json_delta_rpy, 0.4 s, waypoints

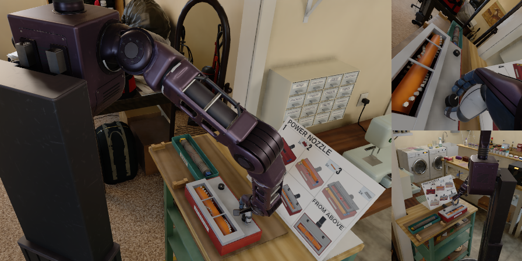R 216 -430 70, 2 -1 -100, 88 47 1, 31, tips 13 17 105, 20 61 105, 5 61 105, -8 34 55, -18 33 49. Base. Camera -481 -496 854, 78 29 -56, 37 -93 4

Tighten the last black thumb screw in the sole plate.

{"arm": {"position": {"x": -3.6, "y": -0.8, "z": 2.2}, "rotation": {"roll": 0.4, "pitch": 0.7, "yaw": 54.9}, "thumb": {"thumb_x": -0.1, "thumb_y": 0.2, "thumb_z": 0.0}, "middle": {"middle_x": 0.0, "middle_y": -0.3, "middle_z": 0.1}, "ring": {"ring_x": 0.0, "ring_y": -0.3, "ring_z": -0.3}, "little": {"little_x": 0.8, "little_y": -0.6, "little_z": 0.5}}, "base": {"forward": 0.1, "left": 0.0, "turn_left": 0.0}}
